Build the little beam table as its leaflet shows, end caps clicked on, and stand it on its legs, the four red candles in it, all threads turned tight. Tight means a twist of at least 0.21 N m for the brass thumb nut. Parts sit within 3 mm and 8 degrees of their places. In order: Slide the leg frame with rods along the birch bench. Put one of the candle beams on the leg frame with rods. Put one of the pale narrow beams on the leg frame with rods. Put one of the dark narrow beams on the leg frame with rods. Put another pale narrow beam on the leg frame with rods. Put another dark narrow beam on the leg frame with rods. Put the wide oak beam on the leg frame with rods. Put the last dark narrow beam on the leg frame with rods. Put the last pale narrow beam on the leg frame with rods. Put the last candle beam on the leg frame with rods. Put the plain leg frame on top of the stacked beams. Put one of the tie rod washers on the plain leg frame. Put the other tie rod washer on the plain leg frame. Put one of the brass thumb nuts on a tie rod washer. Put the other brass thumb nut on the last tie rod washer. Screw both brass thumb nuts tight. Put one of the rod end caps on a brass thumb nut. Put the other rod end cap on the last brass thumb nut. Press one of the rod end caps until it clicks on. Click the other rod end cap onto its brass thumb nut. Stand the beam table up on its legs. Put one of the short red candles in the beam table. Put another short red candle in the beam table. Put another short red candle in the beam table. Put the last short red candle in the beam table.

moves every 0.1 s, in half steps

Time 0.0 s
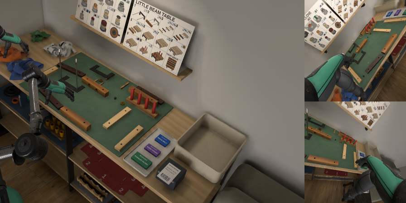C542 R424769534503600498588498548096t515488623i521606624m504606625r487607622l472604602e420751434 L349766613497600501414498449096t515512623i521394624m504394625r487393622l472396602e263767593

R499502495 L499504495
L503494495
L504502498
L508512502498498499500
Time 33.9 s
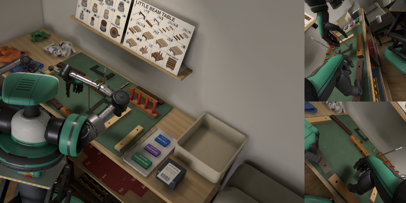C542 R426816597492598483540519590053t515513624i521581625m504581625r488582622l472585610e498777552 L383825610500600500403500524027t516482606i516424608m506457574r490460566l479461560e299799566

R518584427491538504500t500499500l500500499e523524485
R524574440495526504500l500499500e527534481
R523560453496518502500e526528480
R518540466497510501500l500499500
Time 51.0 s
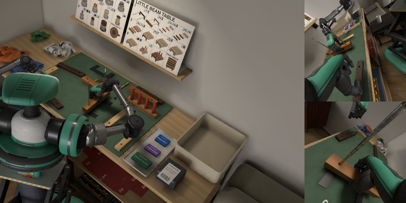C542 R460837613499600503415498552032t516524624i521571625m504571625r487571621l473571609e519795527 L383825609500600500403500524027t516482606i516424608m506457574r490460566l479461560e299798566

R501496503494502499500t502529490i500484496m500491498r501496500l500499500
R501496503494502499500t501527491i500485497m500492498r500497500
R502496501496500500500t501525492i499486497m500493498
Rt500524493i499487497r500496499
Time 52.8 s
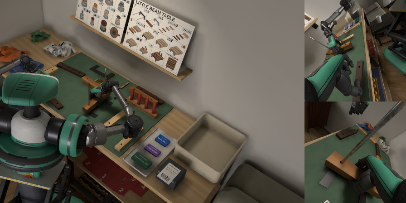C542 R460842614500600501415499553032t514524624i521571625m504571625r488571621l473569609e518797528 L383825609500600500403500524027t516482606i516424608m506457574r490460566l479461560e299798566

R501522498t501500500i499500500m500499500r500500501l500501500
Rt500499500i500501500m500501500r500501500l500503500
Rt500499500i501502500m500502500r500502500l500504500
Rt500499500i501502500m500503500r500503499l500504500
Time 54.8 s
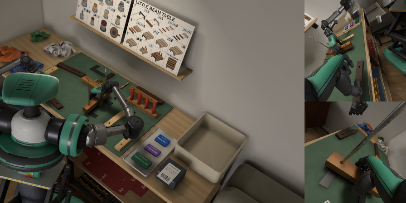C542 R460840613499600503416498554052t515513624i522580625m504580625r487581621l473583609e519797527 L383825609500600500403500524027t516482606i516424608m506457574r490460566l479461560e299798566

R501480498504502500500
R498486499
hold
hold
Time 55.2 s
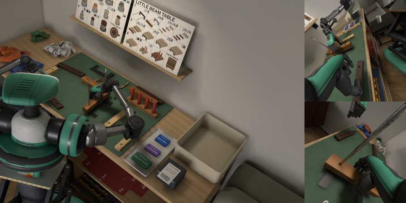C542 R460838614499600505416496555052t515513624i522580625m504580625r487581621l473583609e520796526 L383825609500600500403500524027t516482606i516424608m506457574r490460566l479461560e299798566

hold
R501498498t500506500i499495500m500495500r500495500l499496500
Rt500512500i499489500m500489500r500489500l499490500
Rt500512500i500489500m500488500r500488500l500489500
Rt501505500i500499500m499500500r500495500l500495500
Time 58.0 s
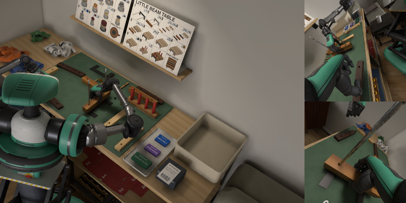C542 R460838614499600500416499555032t515523624i521570625m504571625r488571621l473570609e518796528 L383825609500600500403500524027t516482606i516424608m506457574r490460566l479461560e299798566

R501542498499500497500t501529490i499485496
R501536498t502531489i499484496m501493498r500496499
R501528498t501523493i499488497m501495499r500497500
Rt500508499i500496500m500498500r500499500e500498500
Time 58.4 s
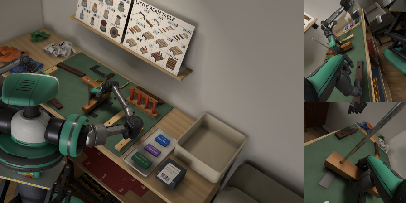C542 R460842614500600501416499555032t515524624i521571625m504571625r488571621l473570609e518797528 L383825609500600500403500524027t516482606i516424608m506457574r490460566l479461560e299798566

Rt500499500i501500500m499500500r500501500l500501500
Rt501498500i501501500m499501500r500501500l500502500
Rt501498500i500502500m500502500r500502500l500503500
Rt500498500i500503500m500503500r500503500l500503500
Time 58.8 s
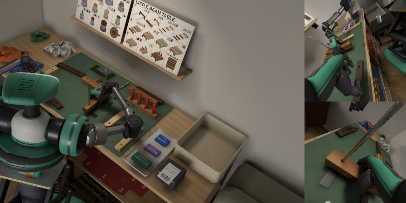C542 R461845614500600500416500555036t515521624i522572625m503572625r488572622l473572609e518797528 L383825609500600500403500524027t516482606i516424608m506457574r490460566l479461560e299798566

Rt500493500i500506500m500506500r500506500l500507500
Rt500492500i500507500m500507500r500507500l500510500
hold
Rm501503500
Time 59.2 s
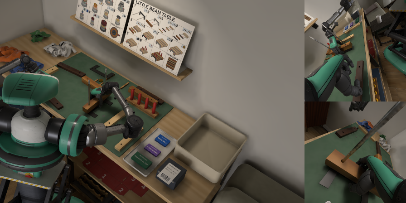C542 R460844614500600500416500555050t515514624i521579625m503579625r488579622l473581609e518797528 L383825609500600500403500524027t516482606i516424608m506457574r490460566l479461560e299798566

hold
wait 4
R500496500
R501492498502500501500
R499484497503502502500
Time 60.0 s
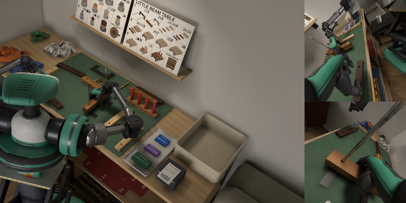C542 R461844614500600500416500555052t515513624i521580625m504580625r488580622l473582609e518797528 L383825609500600500403500524027t516482606i516424608m506457574r490460566l479461560e299798566

R500478496506502501500
R500474496507500500500
R502474497507500500500
R501480498
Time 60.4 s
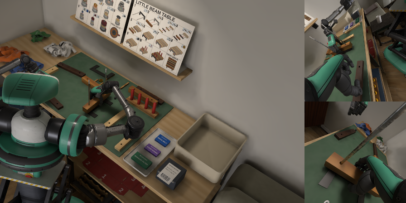C542 R461839614500600505417497555052t515513624i521580625m504580625r488580622l473582609e520796526 L383825609500600500403500524027t516482606i516424608m506457574r490460566l479461560e299798566

R501486498503500502500
R499494497502500501500
hold
hold
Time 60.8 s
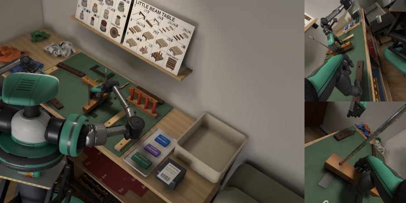C542 R461838613499600506417496555052t515513624i521580625m504580625r488580622l473582609e520795525 L383825609500600500403500524027t516482606i516424608m506457574r490460566l479461560e299798566

R500498500t500504500i500497500m500498500r500497500l499496501
Rt500509500i500492500m500492500r500492500l499490500
Rt500513500i500488500m500488500r500488500l500488500
Rt500501500i500499500m500499500r500496500l500496500
Rt501509498i499496499m500500499r500498500l500499500
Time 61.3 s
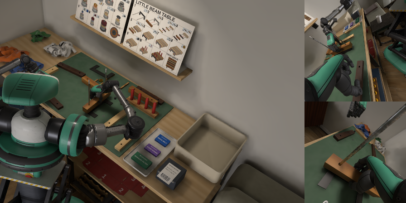C542 R460837614499600506417496555036t515522624i521572625m504573625r488572622l473572609e520795525 L383825609500600500403500524027t516482606i516424608m506457574r490460566l479461560e299798566

Rt502524493i499489497m500497498r500496499
Rt504539485i499479494m500489497r500494499l500497500
Rt504538485i500478494m500489497r500493498l500498500
Rm500489497l500497500
Ri499478494
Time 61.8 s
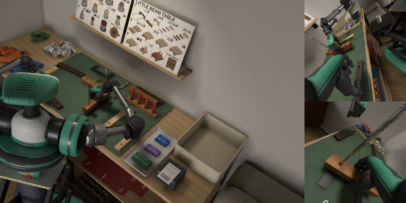C542 R461838614499600506417496555032t515525624i521572625m504572624r488572622l472572609e520795525 L383825609500600500403500524027t516482606i516424608m506457574r490460566l479461560e299798566

R500498500497502501500
R499498502496502500500t504535486i499480494m500491498
R499496502493500500500t504533487i500481495r500494499
R501496503493500500500t503532488i500482495m501492498r500495499
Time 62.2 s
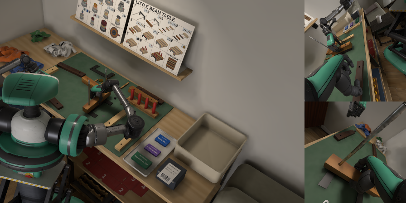C542 R461837614499600503417497555032t515524624i521571625m504572625r487572621l472571609e519795527 L383825609500600500403500524027t516482606i516424608m506457574r490460566l479461560e299798566

R501496503493502500500t503530489i500483495m501493498
R501496503496502500500t502529490i500484496
R499496502496502500500t502528491m500494498
R500496500t502527491i499485496
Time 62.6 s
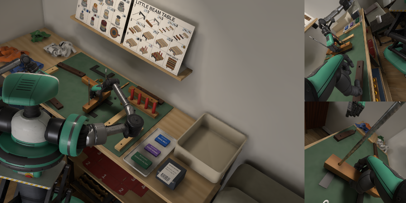C542 R461837614499600499417500556032t516524624i521571625m504572625r487571621l472571609e519795528 L383825609500600500403500524027t516482606i516424608m506457574r490460566l479461560e299798566

hold
R500496500500500500500t501526492m500494499r501496499
hold
R500498500
R500500500
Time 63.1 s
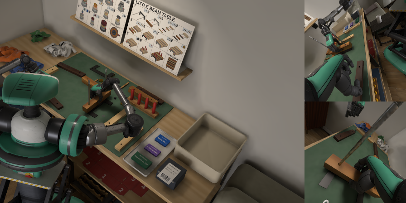C542 R461837614499600499417500556033t515524624i521571625m504572625r488571621l472571609e518795529 L383825609500600500403500524027t516482606i516424608m506457574r490460566l479461560e299798566

R500506500
R500512500
R501522498501500498500
R501530498t501528491r500497500
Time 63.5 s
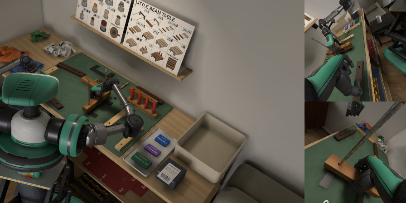C542 R461838614500600501417499555032t515524624i521571625m504571625r488571621l472571609e518795528 L383825609500600500403500524027t516482606i516424608m506457574r490460566l479461560e299798566

R501540498
R500542500t502530490i500484496m500493498
R500534500
R501524498t501516496i500492498m500497499r500498500
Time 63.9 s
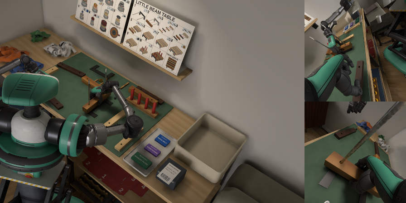C542 R461842614500600501417499556032t515524624i521571625m504571625r488571622l472570609e518797528 L383825609500600500403500524027t516482606i516424608m506457574r490460566l479461560e299798566

Rt499500500i499500500m500500501r500500499l500501500
R501520498498500499500t500499500i499501500m500501500r500501500l500502500
Rt500498500i500501500m500501500r500502500l500503500
R499504497t500499500i500502500m500502500r500503500l500503500
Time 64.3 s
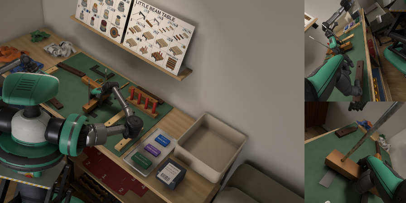C542 R461844614500600500417500555036t514522624i520573625m504573625r488573622l473572609e518798528 L383825610500600500403500524027t516482606i516424608m506457574r490460566l479461560e299798566

Rt500497500i500503500m500503500r500503500l500503500
Rt500491500i500508500m500508500r500507500l500510500
Ri500506500m500506500
hold
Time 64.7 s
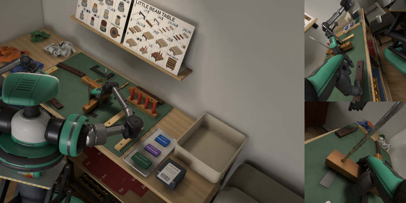C542 R461844614500600500417500556050t514514624i520580625m504580625r488580622l473582609e518798528 L383825609500600500403500524027t516482606i516424608m506457574r490460566l479461560e299798566

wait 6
R500500500
hold
hold
hold
R498496499
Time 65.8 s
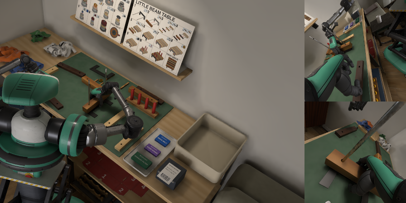C542 R461845614500600500417500556052t514513624i520580625m504580625r488581622l473583609e518798528 L383825609500600500403500524027t516482606i516424608m506457574r490460566l479461560e299798566

R499492497502500501500
R499484497504500500500
R501478498504502500500
R501472498505502499500
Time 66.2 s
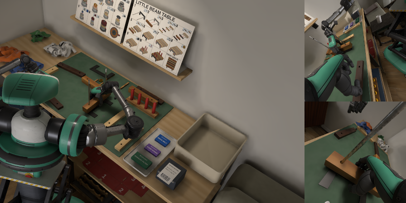C542 R461841614500600502417499556052t514513624i520580625m504580625r488581622l473583609e519797527 L383825609500600500403500524027t516482606i516424608m506457574r490460566l479461560e299798566

R501474498505500499500
R499480497
R499488497503500499500
hold
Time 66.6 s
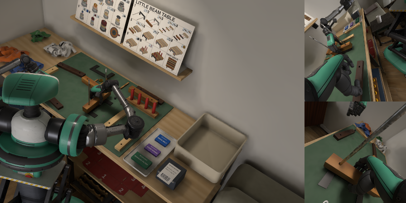C542 R461838614501600505417498556052t514513624i520580625m504580625r488581622l473583609e519796526 L383825609500600500403500524027t516482606i516424608m506457574r490460566l479461560e299798566

R500496500
hold
Rt501506500i501495500m500495500r500494500l500494500
Rt501512500i501489500m500489500r500489500l500488500
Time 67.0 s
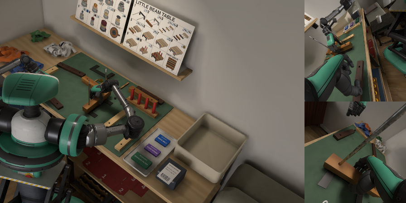C542 R461838614501600505417498556047t515515624i521578625m504578625r488578622l473579609e520796526 L383825609500600500403500524027t516482606i516424608m506457574r490460566l479461560e299798566

Rt500512500i500489500m500488500r500488500l500488500
Rt500505500i500499500m500499500r500496500l500496500
Rt501516497i499494499m500498499r500497499l500499500
Rt503532489i499486496m500494497r500495499
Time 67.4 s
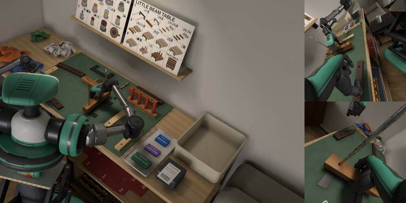C542 R461838614501600505417498556034t515523624i521572625m504572625r488572622l473572609e519796526 L383825609500600500403500524027t516482606i516424608m506457574r490460566l479461560e299798566

Rt504539484i499480494m500490496r500494498
Rt504537485l500498500
Rt504538484i500478493m501487496r501493498l500497500
R500498500499502502500t504537485i500478494m501488497r501494499
R500498500497502501500t504535486i500480494m501489497
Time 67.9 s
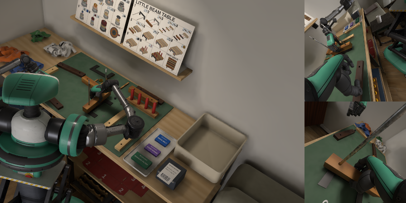C542 R461838614500600505417498556032t515524624i521571625m504572625r488572621l473571609e519796526 L383825609500600500403500524027t516482606i516424608m506457574r490460566l479461560e299798566

R500498500495500501500t503532488i499482495m500490497r500495499
R499496502495500501500t503529490i499484496m500491498
R499496502495502501500t502526492i499485497m500492498
R499496502495502501500t502525492i500486497m500493498r500496499
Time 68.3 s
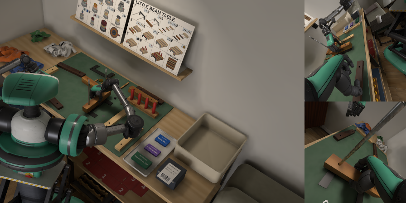C542 R461837614500600501417499556032t516524624i521571625m504571625r488571621l473571609e519796528 L383825609500600500403500524027t516482606i516424608m506457574r490460566l479461560e299798566

R500496500t501523493i500487497
Rt501522494i500488497m500494498
Rt501521494r500497500
hold
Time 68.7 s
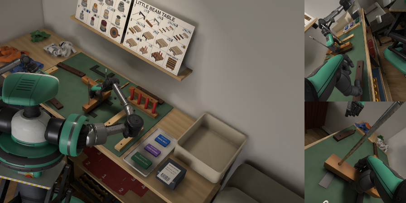C542 R461837614499600500417500556033t516523624i521571625m504571625r487571622l473570609e518796528 L383825609500600500403500524027t516482606i516424608m506457574r490460566l479461560e299798566

hold
R500496500t501524493i500487497r500496499
R501492498t501525492m501493498
R502490497500502500500t501526492i500486496
R503492495500506500500e505488496
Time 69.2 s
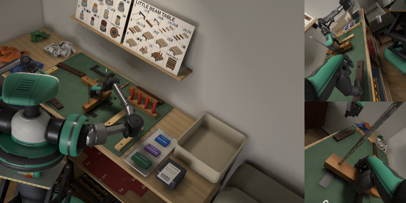C542 R461836614499600499417500556033t516524624i521571625m504571625r487571622l473570609e518795528 L383825609500600500403500524027t516482606i516424608m506457574r490460566l479461560e299798566

R504494493500508500500
R505496491500510500500r501496499
R506498490500510500500
R505498491500510500500
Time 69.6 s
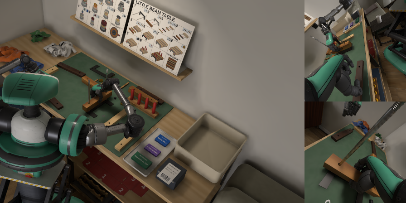C542 R461836613499600499421500561033t515524624i521571625m504571625r488571622l472571609e520794526 L383825609500600500403500524027t516482606i516424608m506457574r490460566l479461560e299798566

hold
hold
hold
hold
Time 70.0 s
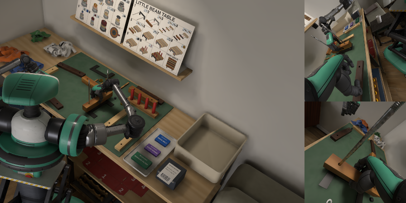C542 R462836613499600499422500563033t515524624i521571625m504571625r488571622l473571609e520794526 L383825609500600500403500524027t516482606i516424608m506457574r490460566l479461560e299798566

R499504497
R499512497
R499522497
R499528497
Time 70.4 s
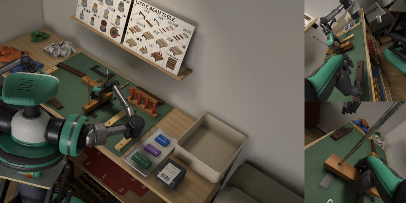C542 R462838613499600499422500563033t515524624i521571625m504571625r488571622l473571609e520795525 L383825609500600500403500524027t516482606i516424608m506457574r490460566l479461560e299798566

R499530497
R499526497
R498518499
R498510499t501520495i499489498m500495499r500497499
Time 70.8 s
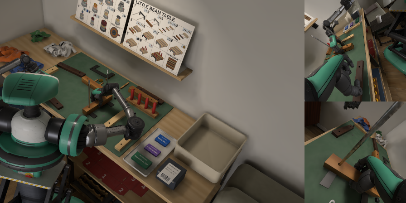C542 R462844613499600499422500563033t515524624i521571625m504571625r488571622l473571609e520797525 L383825609500600500403500524027t516482606i516424608m506457574r490460566l479461560e299798566

R499504497t500507499i500496500m500498500r500499500l500499500
R499500497500500500500t500499500i500501500m500501500r500501500l500501500
Rt500499500i500501500m500501500r500502500l500502500
Rt500499500i500502500m500502500r500502500l500503500
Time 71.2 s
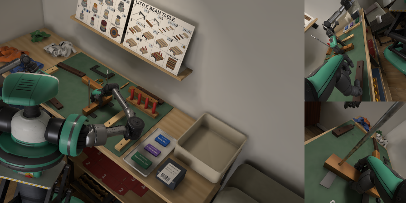C542 R462844613499600499422500563037t515521624i521573625m504573625r488573622l473572609e520797525 L383825609500600500403500524027t516482606i516424608m506457574r490460566l479461560e299798566

Rt500498500i500502500m500503500r500503500l500503500
Rt500494500i500506500m500506500r500505500l500507500
Rt500491500i500508500m500507500r500507500l500508500
Rt500493500i500505500m500505500l500508500
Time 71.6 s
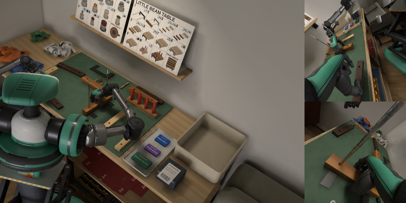C542 R462845612499600499422500563050t515515624i521579626m504579626r488579622l473580609e520797525 L383825609500600500403500524027t516482606i516424608m506457574r490460566l479461560e299798566

Rt500497500
hold
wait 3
R500484500
R500468500
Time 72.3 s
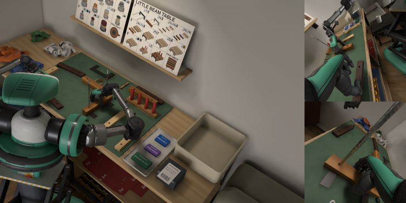C542 R462843613499600499422500563052t515513624i521580626m504581626r488581622l473583609e520797525 L383825609500600500403500524027t516482606i516424608m506457574r490460566l479461560e299798566

R501452498
R504450493
R517464480
R536484459500498500500t500499500i500501500m500501500r500501500l500501500
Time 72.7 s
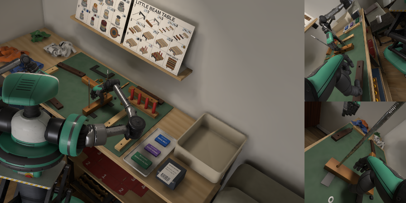C542 R464835610499600499422500563052t515513624i521580626m504581626r488581622l473583609e521794524 L383825609500600500403500524027t516482606i516424608m506457574r490460566l479461560e299798566

R563500437500494500500
R582502421501492498500
R594506416
R598510416
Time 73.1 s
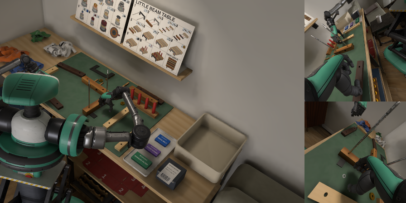C542 R480836595500600500420500560054t515513624i521581626m504581626r488581622l473584609e527791507 L383825609500600500403500524027t516482606i516424608m506457574r490460566l479461560e299798566

R596514413
R590514407
R586514402
R583512398
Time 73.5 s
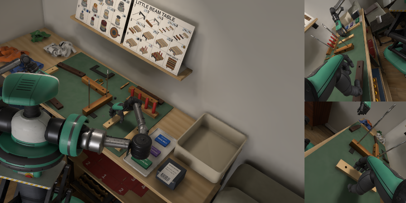C542 R498838577500600500420500560054t515513624i521581626m504581626r488581622l473584609e529783485 L383825609500600500403500524027t516482606i516424608m506457574r490460566l479461560e299798566

R579512398e480460400
R575510400
R563508414
R552508428
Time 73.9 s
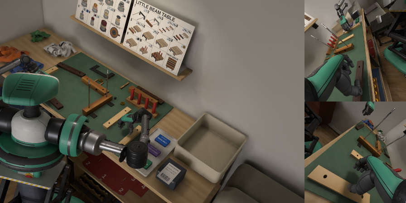C542 R512840558500600500420500560054t515513624i521581626m504581626r488581622l473584609e524775467 L383825609500600500403500524027t516482606i516424608m506457574r490460566l479461560e299798566

R536506451
R524504468
R511500486
hold
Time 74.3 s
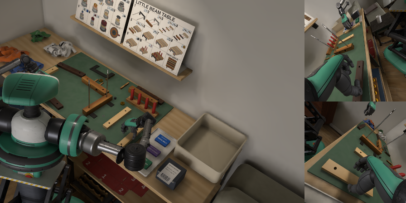C542 R516841552500600500420500560054t515513624i521581626m504581626r488581622l473584609e521773462 L383825609500600500403500524027t516482606i516424608m506457574r490460566l479461560e299798566

hold
hold
R504510500500498500500
R508520502500496500500
R508530502
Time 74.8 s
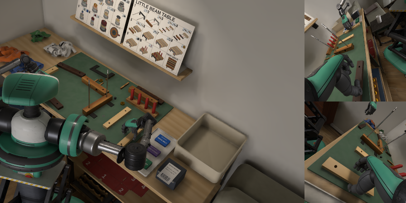C542 R517844553500600500419500559054t515513624i521581626m504581626r488581622l473584609e522774463 L383825609500600500403500524027t516482606i516424608m506457574r490460566l479461560e299798566

R503532502
R500528500
R498518499
hold
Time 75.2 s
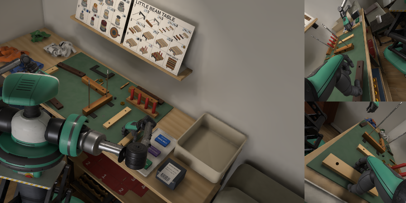C542 R517849553500600500419500559054t515513624i521581626m504581626r488581622l473584609e523775464 L383825609500600500403500524027t516482606i516424608m506457574r490460566l479461560e299798566

R500502500
hold
Rt500506500i500494500m500494500r500494500l500495500
Rt500512500i500489500m500489500r500489500l500490500
Rt500512500i500488500m500488500r500488500l500489500
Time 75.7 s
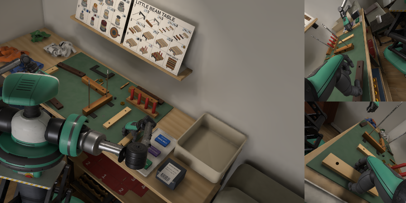C542 R517849553500600500419500559039t515520625i521573626m504574626r488574622l473577609e523775465 L383825609500600500403500524027t516482606i516424608m506457574r490460566l479461560e299798566

Rt500504499i500498499m500499499r500494500
Rt501516496i500492498m500497498r500496500l500495500
Rt503531489i499485495m500493497r500496499
Rt504539485i499479494m500489497r500493498
